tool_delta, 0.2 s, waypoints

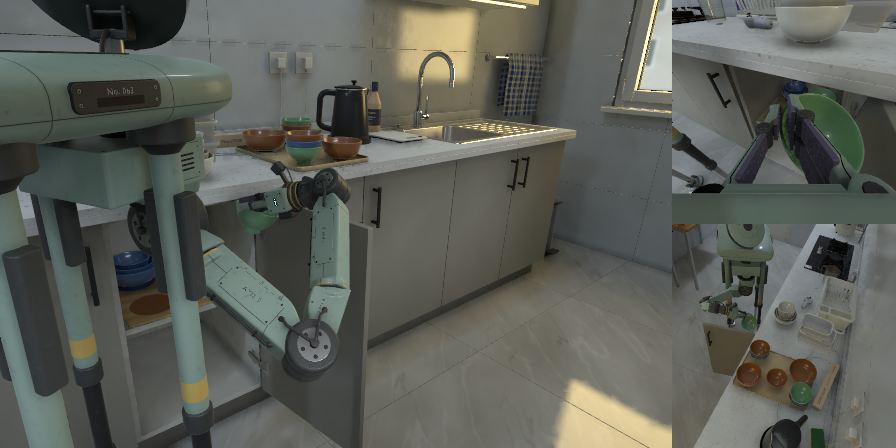R -217 344 1071, -86 31 40, 42 2 91, 8. Base. Camera 1150, 1 34 94, 100 -2 0

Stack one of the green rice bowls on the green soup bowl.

R464501536500499501492 B500500500
